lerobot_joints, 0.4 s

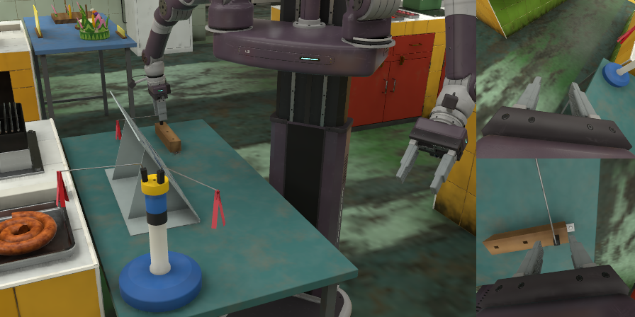R joints 121 97 7 40 -7 38 107, -205 -595 81, -4 6 -100, -68 -73 -2, 52. L joints 50 18 72 76 102 45 19, 419 379 309, 74 -20 -64, -26 -97 1, 56. Torso joints 888. Base. Camera 1381 435 766, -83 -37 -42, -41 91 1
{"right_j1.pos": 121.2, "right_j2.pos": 96.5, "right_j3.pos": 7.1, "right_j4.pos": 40.3, "right_j5.pos": -6.6, "right_j6.pos": 38.2, "right_j7.pos": 106.9, "right_grip.pos": 55, "left_j1.pos": 50.4, "left_j2.pos": 18.2, "left_j3.pos": 71.9, "left_j4.pos": 76.1, "left_j5.pos": 102.2, "left_j6.pos": 45.5, "left_j7.pos": 18.5, "left_grip.pos": 59, "t1.pos": 888.4, "forward.pos": 0.0, "left.pos": 0.0, "turn_left.pos": 0.0}

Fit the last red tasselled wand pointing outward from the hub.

{"right_j1.pos": 121.3, "right_j2.pos": 105.1, "right_j3.pos": 3.0, "right_j4.pos": 32.5, "right_j5.pos": -6.4, "right_j6.pos": 40.9, "right_j7.pos": 106.2, "right_grip.pos": 55, "left_j1.pos": 50.4, "left_j2.pos": 18.2, "left_j3.pos": 71.9, "left_j4.pos": 76.1, "left_j5.pos": 102.2, "left_j6.pos": 45.5, "left_j7.pos": 18.5, "left_grip.pos": 59, "t1.pos": 888.5, "forward.pos": 0.2, "left.pos": 0.0, "turn_left.pos": 0.0}
